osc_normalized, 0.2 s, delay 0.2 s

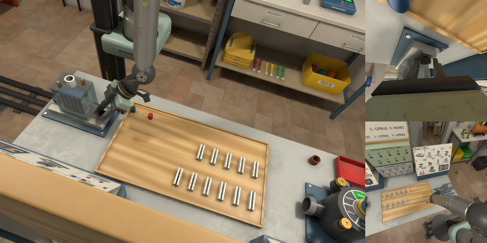R 84 -463 57, -55 -41 -73, 60 -80 0, 36. Base. Camera 421 -898 757, -6 59 -81, 95 28 13

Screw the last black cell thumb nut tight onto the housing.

[-0.004, 0.006, -0.002, 0.008, -0.014, 0.093, 0.34, 0.000, 0.000, 0.000]
